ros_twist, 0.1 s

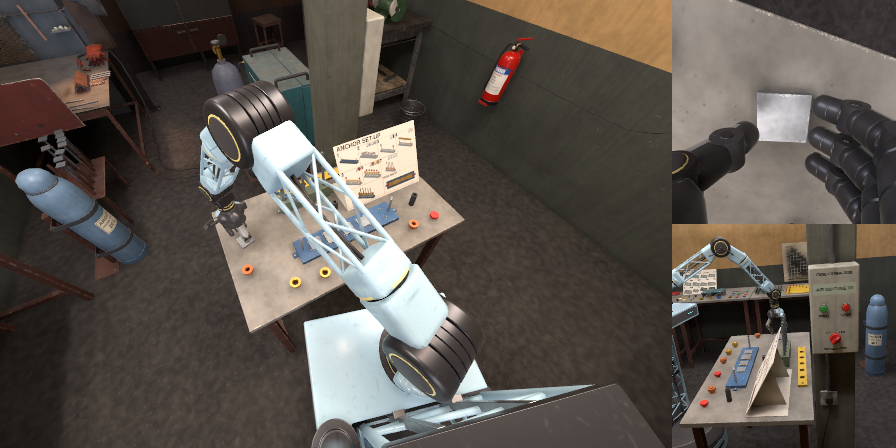R 647 459 58, -1 0 -100, 85 52 0, 44, tips 0 -35 176, 30 33 178, 0 33 178, -30 33 178. Camera 11 189 929, 57 -12 -82, -20 -98 0

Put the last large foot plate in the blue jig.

twist: {linear: {x: 0.004, y: -0.004, z: -0.051}, angular: {x: 0.00, y: 0.00, z: -0.04}}
gripper: {position: 0.044}
thumb: {thumb_x: 0.000, thumb_y: 0.000, thumb_z: 0.000}
index: {index_x: 0.000, index_y: 0.000, index_z: 0.000}
middle: {middle_x: 0.000, middle_y: 0.000, middle_z: 0.000}
ring: {ring_x: 0.000, ring_y: 0.000, ring_z: 0.000}
